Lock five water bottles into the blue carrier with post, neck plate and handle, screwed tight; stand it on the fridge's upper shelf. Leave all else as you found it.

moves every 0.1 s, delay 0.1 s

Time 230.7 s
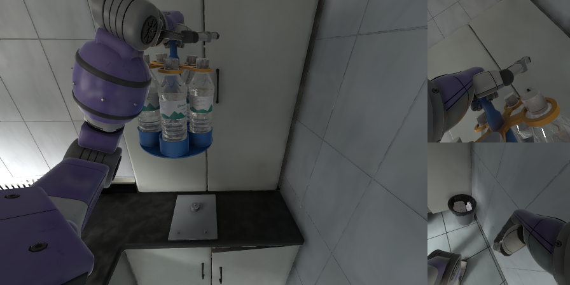C525 R566718219472596502573520565000t515539623i517550625m507544568r490541561e554607158 L477504380506564576491577436005t607450564i519467571m504394625r492473562e435557325 E534525

hold
hold
hold
hold
hold
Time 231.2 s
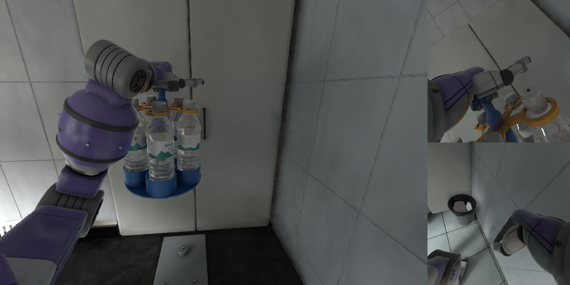C518 R566722222472596500570520569000t515539623i517550625m507544568r490541561e558610161 L470507379503564577495577436005t607450564i519467571m504394625r492473562e431560322 E532517

hold
hold
B500500501
B499501505
B498502509
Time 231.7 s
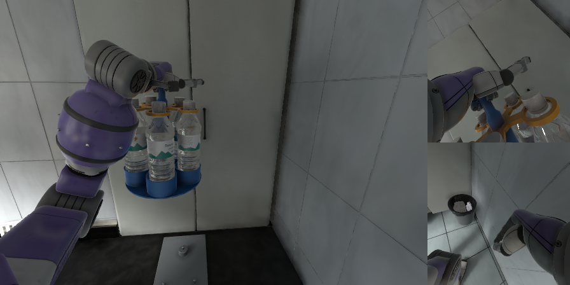C518 R566722222472596500570520569000t515539623i517550625m507544568r490541561e558610161 L470507379503564577495577436005t607450564i519467571m504394625r492473562e431560322 E532517

B497503513
B496504518
Rt500504500 B495504522
B495505526
B494506529
